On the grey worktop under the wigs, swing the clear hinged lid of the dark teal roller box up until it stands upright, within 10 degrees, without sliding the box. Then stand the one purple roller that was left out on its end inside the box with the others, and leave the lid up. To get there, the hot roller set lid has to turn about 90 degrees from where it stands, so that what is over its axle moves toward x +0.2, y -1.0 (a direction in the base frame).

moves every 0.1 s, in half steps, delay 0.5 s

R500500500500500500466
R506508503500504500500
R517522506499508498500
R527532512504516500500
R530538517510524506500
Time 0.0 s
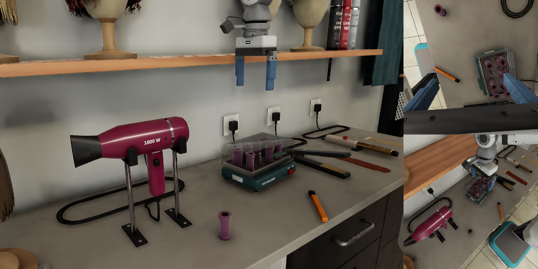C517 R536522451499600500448500585110e609446396

R530538517516530512500
R529534518517530514500
R526532518518532515500
R526532518519532517500
R528532517517530518500
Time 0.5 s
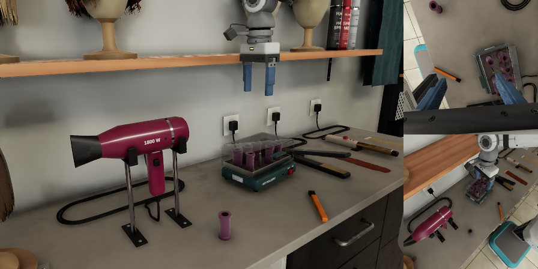C517 R540527453499600502455498589078e610446396

R528532517515530519500
R528532517513530523500
R528532517513530523500
R528532517511530524500
R528534517509530525500
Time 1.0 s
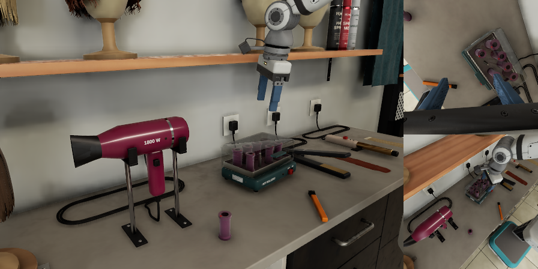C517 R547536458489598518483480596076e618443391

R528534517508530526500
R528532517506528527500
R528534517506528527500
R528534517504528528500
R527534515501528527500
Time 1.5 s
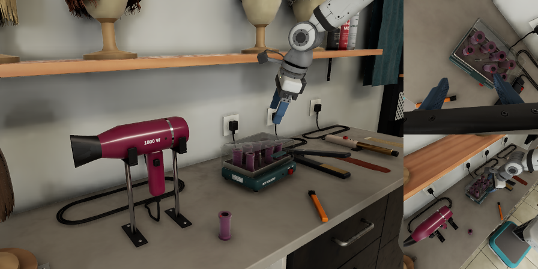C517 R554545462477591533515469594076e623441388

R527534515500528528500
R525536516498526529500
R525536516497526531500
R522538515494524531500
R521542513492524527500
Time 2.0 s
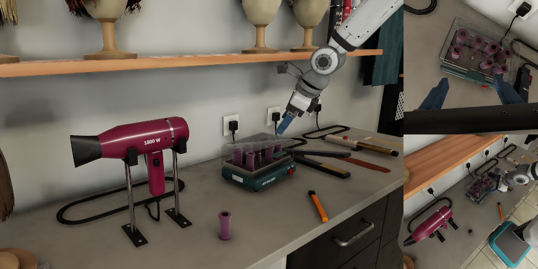C517 R561554466466582545545473585076e625441388

R519544513491520521500
R515544510491514512500
R507534505
R504516503
R500502500500500500500
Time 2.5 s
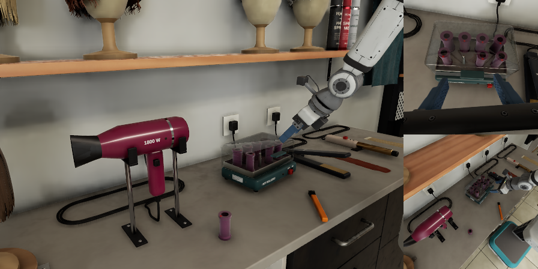C517 R567563470456574551568491572076e623443395

hold
hold
R493508504
R484520509
R475534516499502498500
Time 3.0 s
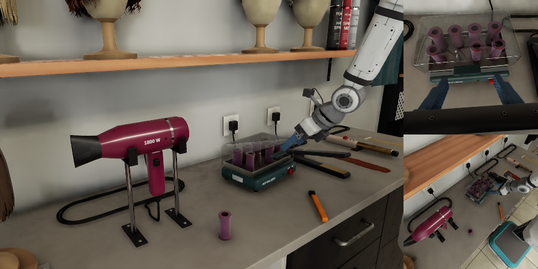C517 R570571472455573551575500566076e620446405

R471540521
R472536520
R481528515
R491516508
hold
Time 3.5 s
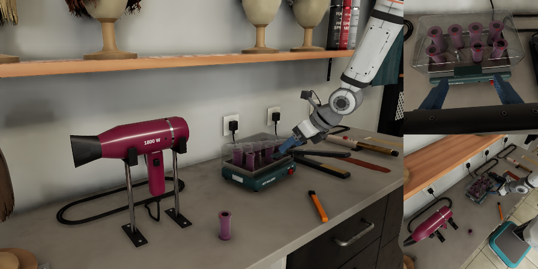C517 R568574473455573551575500566076e618447407

hold
R500498500500500500482
hold
hold
hold
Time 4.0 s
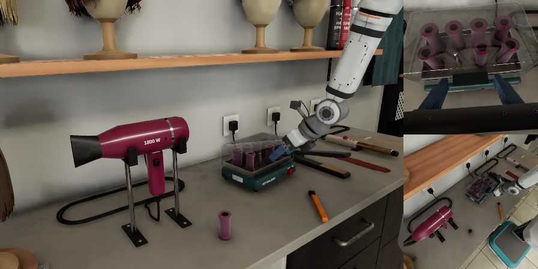C517 R563581477456573551575500566076e611453415

hold
hold
hold
hold
R496486505502500503500
R492470509505500504500
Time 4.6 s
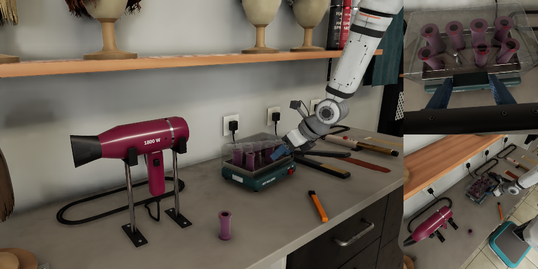C517 R563581477456573551575500566060e611453415

R483448519508500507500
R476438527509502508500
R469432536511502512500
R464434541513500511500
R458440549513500511500
R454446553513500511500
R450456558511500512500
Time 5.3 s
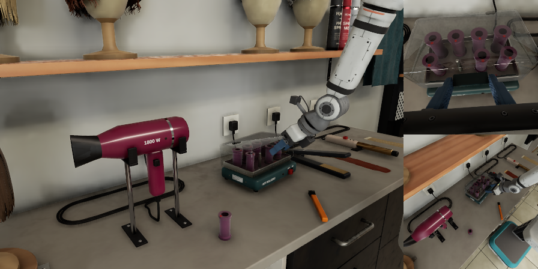C517 R562576479454571553575500566060e612451412

R447464562511500512500
R447474564511500512500
R445484565510500510500
R446494567510502510500
R446502567510502510500
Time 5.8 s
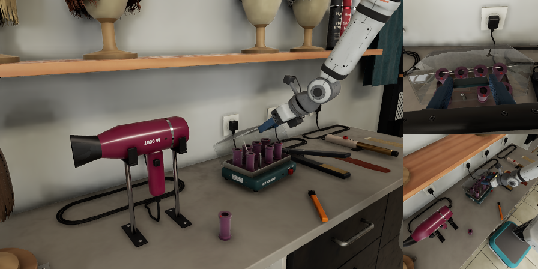C517 R553559488448561560576499565060e615449408

R448510563510502510500
R454516558508504509500
R467520544506504506500
R477520533504504503500
R484520525503502501500
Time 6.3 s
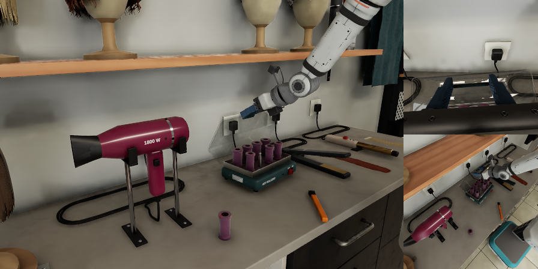C517 R538550505442547566575499567060e608455417

R488518520501504502500
R496516514
hold
R505512502499502498500
hold
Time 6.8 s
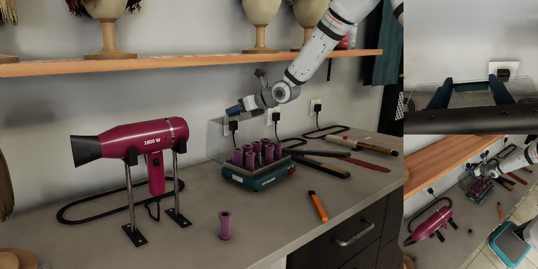C517 R528551516439539569575500567060e602461424

hold
R505512502499502498512
hold
hold
hold
hold
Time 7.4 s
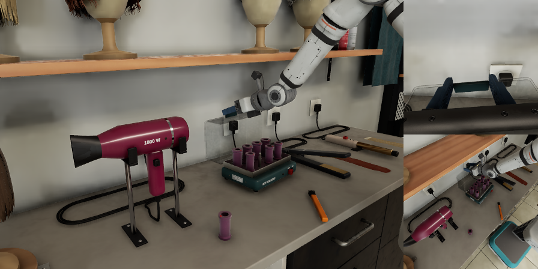C517 R526552518438537569575500566060e601463426

hold
R501500497
R510498485499500498500
R521494468496500497500
R530490439495498496500
R534488414494494494478
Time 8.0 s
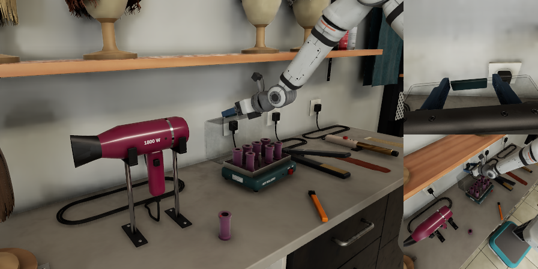C517 R527553518439537570575500566072e600464426

R529488397498486492500
R522488389500480491500
R511490386502476492500
R505490382502474492500
R499494379502470492500
